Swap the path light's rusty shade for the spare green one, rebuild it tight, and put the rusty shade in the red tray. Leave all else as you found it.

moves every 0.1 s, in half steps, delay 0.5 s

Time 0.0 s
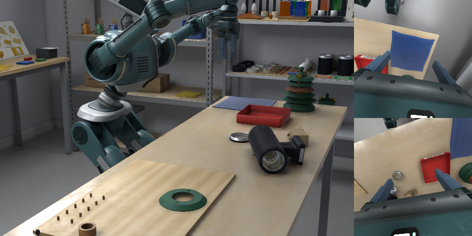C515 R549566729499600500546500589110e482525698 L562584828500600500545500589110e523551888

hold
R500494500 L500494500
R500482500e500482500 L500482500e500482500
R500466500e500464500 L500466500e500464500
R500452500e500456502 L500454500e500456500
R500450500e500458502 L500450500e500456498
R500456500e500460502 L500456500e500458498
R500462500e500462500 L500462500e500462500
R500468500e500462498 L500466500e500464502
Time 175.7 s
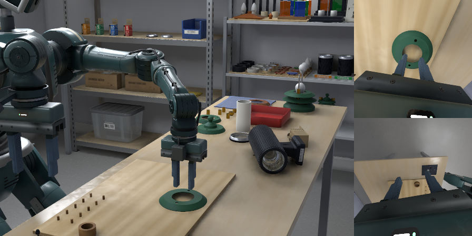C515 R433583459500600500403500525061e359534465 L504629545500600501592501461031e479559613

hold
hold
hold
hold
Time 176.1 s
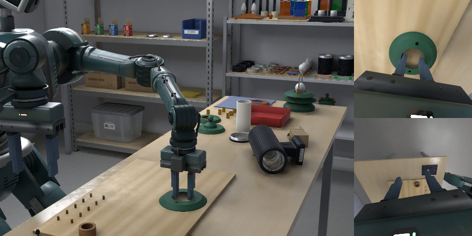C515 R433583459500600500403499525061e359534465 L504636545500600501592501461031e479563612

hold
L502500502
hold
L500500500
hold
L500500500500498500513
hold
L500502500
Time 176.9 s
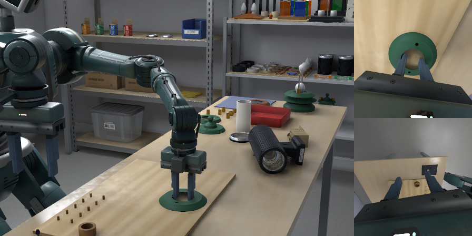C515 R433583459500600500403499525061e359534465 L504636545500600501592501461031e479563612

hold
L500496500
L500480500e502480504
L500458500
L500430500
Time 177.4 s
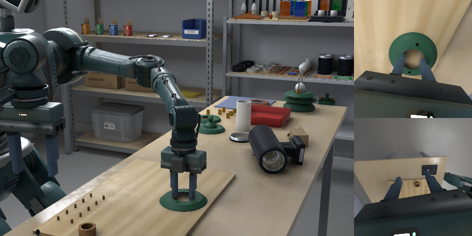C515 R433583459500600500403500525061e359534465 L504636545500600501593501462039e479563612

L498410500500496500500
L500398500500494500500
L500396502500494500500e500440506
L500396502500494500500
L502394504502492500500
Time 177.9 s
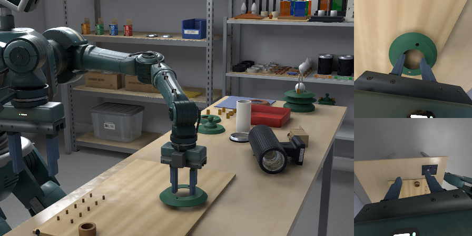C515 R433583459500600500403499525061e359533465 L504627545500600501593501462039e480557613

L505396512502492500500
L508402527500492500500
L515414547500490500500e502452540
L524428566500490500500
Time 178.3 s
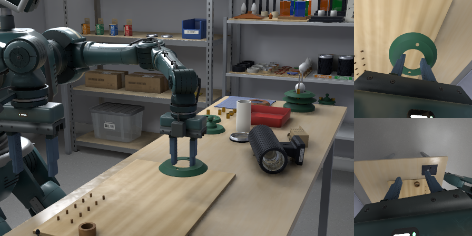C515 R433583459500600500403499525061e359534465 L504604545500600501594500467039e480545615

L529448580500490502500
L533468590500492502500
L536484596500492500500
L536494598502492500500e505496582
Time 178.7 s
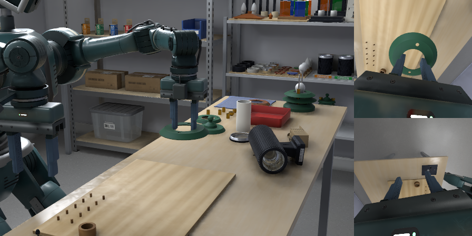C515 R433583459500600500403500525061e359534465 L506584550500600501596500472039e479534620

L534498598502494500500e501498578
L536500600500494500500e499504578
L536500598500492500500e496508574
L536500596500492500500e492506568
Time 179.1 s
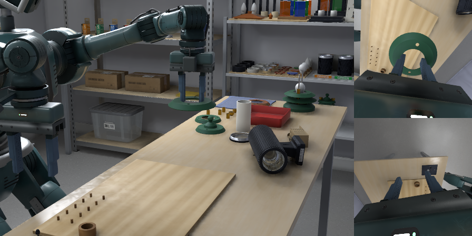C515 R433583459500600500403499525061e359534465 L513574571500600500598500480039e482531637

L536500598500492500500
L536500600502492500500
L536498598502494500500
L536498596500494500500
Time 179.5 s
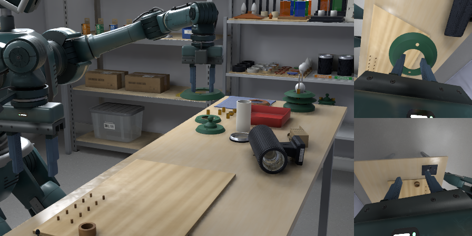C515 R433583459500600500403500525061e359534465 L520574590500600501599500485039e482532655

L536500598500492500500e483506545
L536500598500492498500e484500539
L536498598500494498500
L533500592500494500500
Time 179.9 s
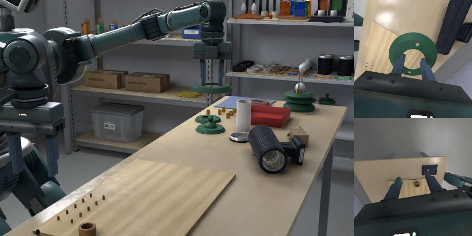C515 R433583459500600500403500525061e359534465 L528574613499600501600501491039e480534668

L519500555
L505500516502498500500
hold
hold
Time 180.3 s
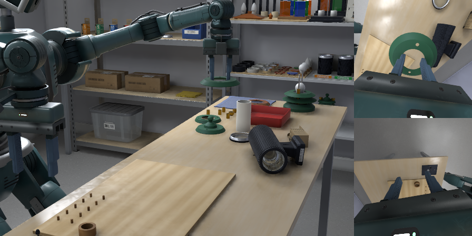C515 R433583459500600500403499525061e359534465 L536574635500600501600500496039e476535677

hold
hold
L500498498
B500502499
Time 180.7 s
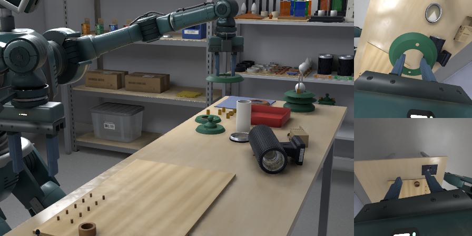C515 R433583459500600500403500525061e359534465 L539574645499600501600501499039e476536679

B499504499
B499506499
B499507499
B498508498
B498508498
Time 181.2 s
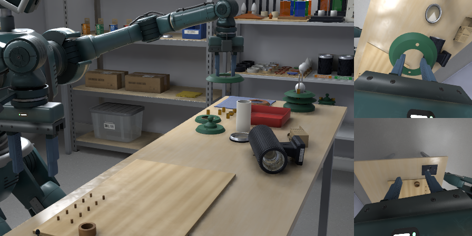C515 R433583459500600500403500525061e359534465 L539574645499600501600501499039e476536679

B498509498
B498509498
B498510498
L500500500 B499510498
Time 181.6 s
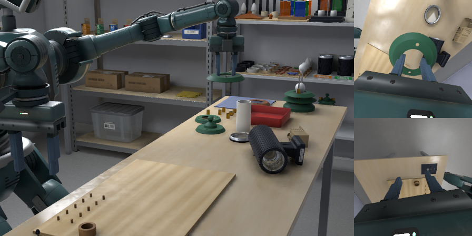C515 R433583462500600500403499526061e359534468 L540574647499600501600501498039e477536681

B499510498
B498509498
B498508498
B499507498
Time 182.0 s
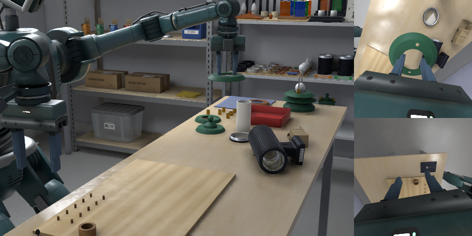C515 R433583465500600500404499526061e359534472 L541574650499600501600501498039e478536685

B499506498
B499504499
B499503500
hold
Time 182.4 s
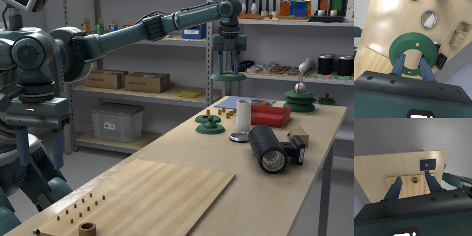C515 R433583469500600500404499527061e359534477 L542574653499600501600501497039e480536688

hold
B500501499
B500503499
B499505499
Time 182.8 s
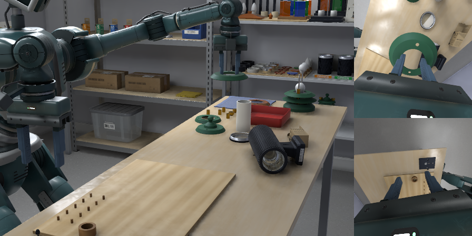C515 R433583471500600500404500527061e359534479 L543574655499600501600501497039e481536690

B499507498
B498508498
B498510498
B498511498
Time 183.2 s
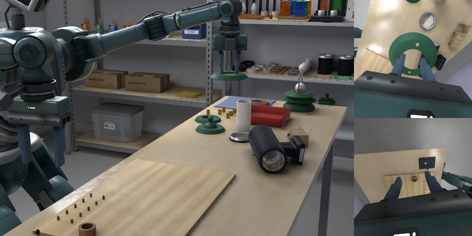C515 R433583471500600500404499528061e359534479 L543574655499600501600501497039e481536690

B498513497
B497514497
B497515496
B497517496
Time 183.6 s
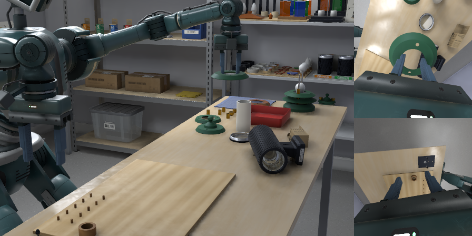C515 R433583475500600500404499528061e359534483 L545574658499600501600501496040e482536693

B497519496
B496520496
B496521495
B496523494
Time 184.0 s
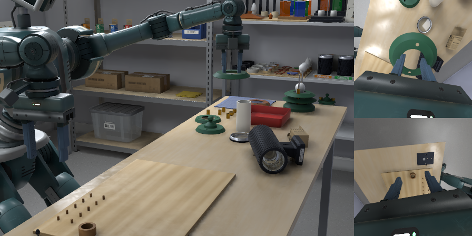C515 R433583479500600500404499529061e360534489 L546574661499600501600501495040e485536698

B496524494
B495525495
B495526494
B495528494
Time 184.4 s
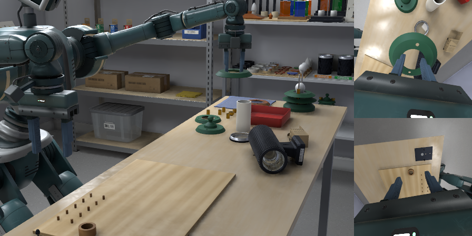C515 R434583487500600500405499530061e360534498 L549574668499600501600501494040e488536706

B495529493
B494530493
B494531493
B494532493
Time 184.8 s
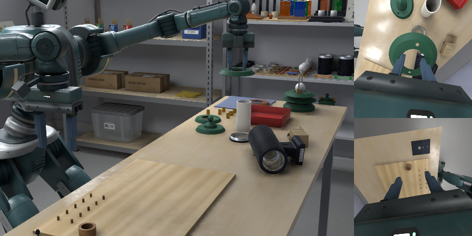C515 R435583498500600500405500532061e361534509 L554574676499600501600501492040e493536714

B494533493
B494534492
B494534492
B494535492
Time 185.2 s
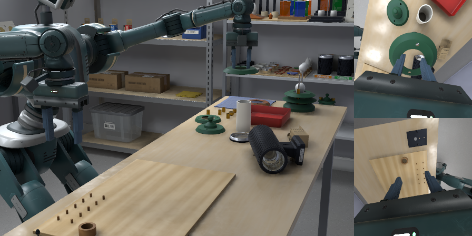C515 R436583508500600501406499534061e363534523 L558574684499600501599501490040e499536725

B493537492
B493537492
B493537491
B494538491
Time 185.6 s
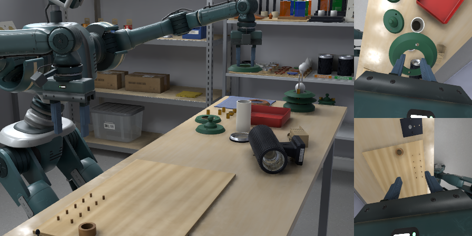C515 R438583523500600500407500536061e365534538 L565574696499600501599501487040e505536737

B493538491
B493539491
B493539491
B493540491
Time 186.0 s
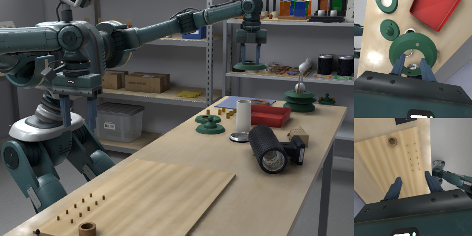C515 R439583536500600500408500538061e367534555 L570574706499600501599501485040e513536750

B493540491
B493540491
B492540491
B492540491
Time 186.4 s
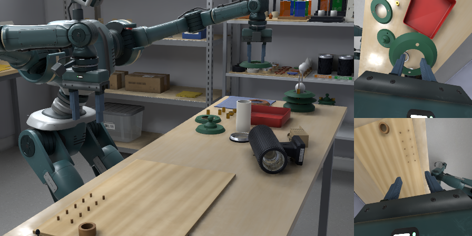C515 R442583553500600500409500541061e370534572 L578574719500600501598501482040e522536763

B493540491
B493540491
B493540491
B493539491
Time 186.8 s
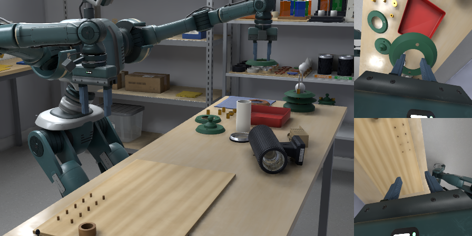C515 R446583569500600501410499544061e374534590 L586574731499600501598501479040e531536776

B493540491
B493539491
B493539491
B493538491
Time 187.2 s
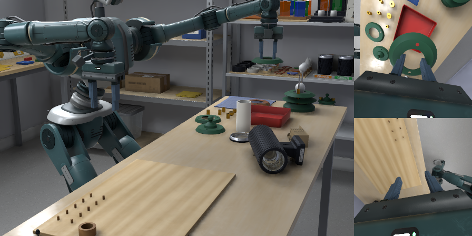C515 R449583585500600500411500546061e378534607 L595574742500600501597501477040e540536789

B493537492
B493537492
B493536492
B494536492
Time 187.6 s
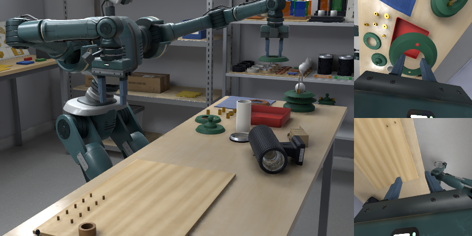C515 R453583598500600500413500549061e383534625 L602574752500600501597501474040e550536802

B494535492
B494534492
B494533492
B494533492
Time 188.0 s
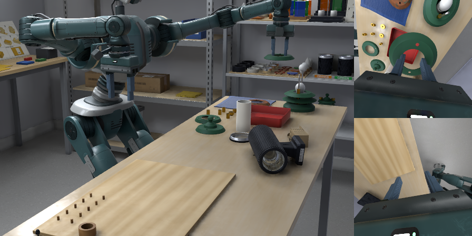C515 R457583612500600500414500551061e388534641 L610574762500600501596501472040e559536814

B494531493
B494530494
B495529494
B495528493
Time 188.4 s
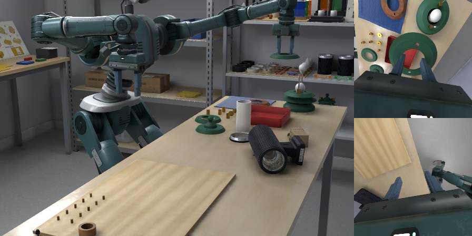C515 R462583627500600501415500553061e393534655 L619574773500600501595501469040e568536824

B495527494
B495526494
B496524494
B496522495
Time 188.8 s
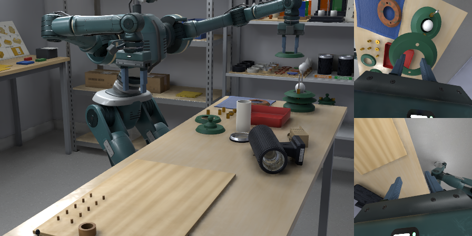C515 R465583637500600501416500555061e397534668 L625574780500600501594501467040e577536833

B496521495
B496520496
B497519496
B497517496
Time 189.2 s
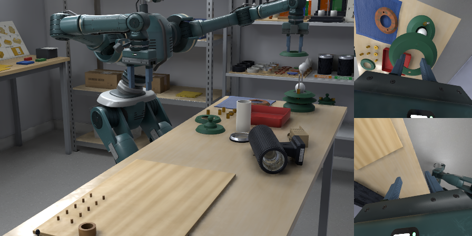C515 R469583647500600500417500556061e401534679 L631574787500600501594501465040e584536841

B497515496
B497514497
B497513497
B498511497
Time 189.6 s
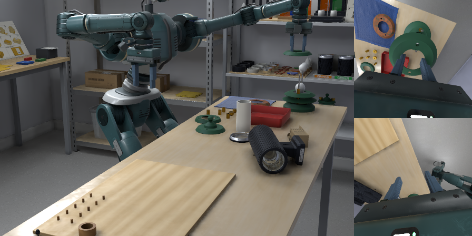C515 R472583655500600500418500558061e405534688 L636574792500600501593501464040e589536847

B499510498
B499508499
B499506499
B499505499
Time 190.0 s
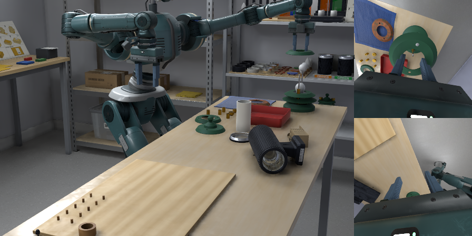C515 R474583661500600500419499559061e407534694 L640574797500600501593501463040e593536851

B499503499
hold
hold
hold
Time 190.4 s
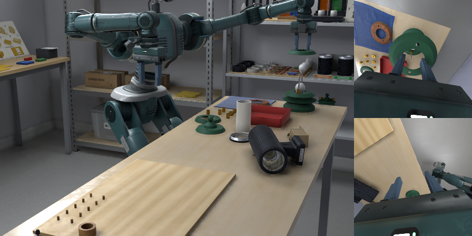C515 R476583664500600500419499559061e409534697 L643574799500600501593501462040e596536853

hold
L500506498
L495534488
L493564478500502500500
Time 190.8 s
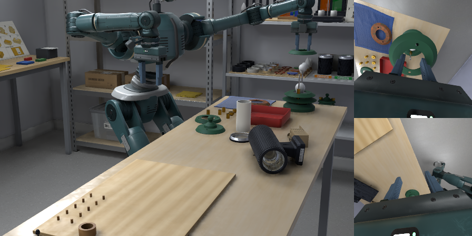C515 R476583665500600500419500559061e409534698 L643574799500600501593501462040e596536854

L495580482
L498576494
L500546500
L500512500
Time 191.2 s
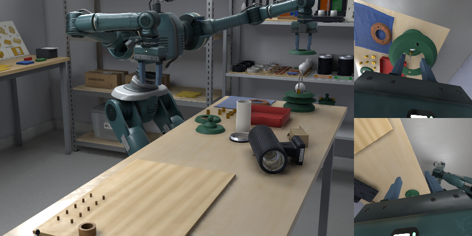C515 R476583665500600501419500559061e409534698 L643575798500600501593501462040e597537854

hold
hold
hold
L500514500
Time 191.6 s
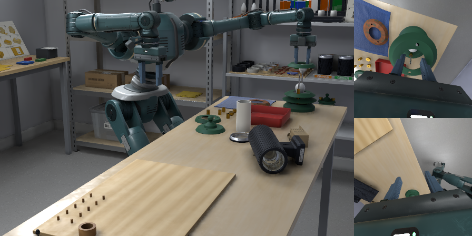C515 R476583665500600501419499559061e409534698 L642591796500600502592501462040e598543854

L500528500
L500528502
L500518502
L500514500e500498500
L500514500
